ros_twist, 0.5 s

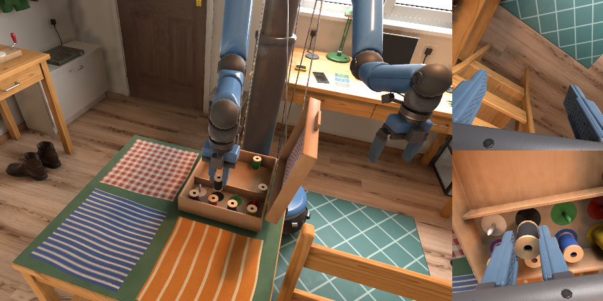R 553 -316 864, 0 0 -100, 39 92 0, 28. L 622 141 995, 0 0 -100, 0 100 0, 94. Base. Camera 1171 -422 1465, -77 15 -62, 13 99 8

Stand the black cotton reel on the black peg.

right_twist: {linear: {x: 0.000, y: 0.002, z: -0.025}, angular: {x: 0.00, y: 0.00, z: 0.00}}
right_gripper: {position: 0.018}
left_twist: {linear: {x: 0.000, y: 0.000, z: 0.000}, angular: {x: 0.00, y: 0.00, z: 0.00}}
left_gripper: {position: 0.094}
cmd_vel: {linear: {x: 0.000, y: 0.000}, angular: {z: 0.000}}
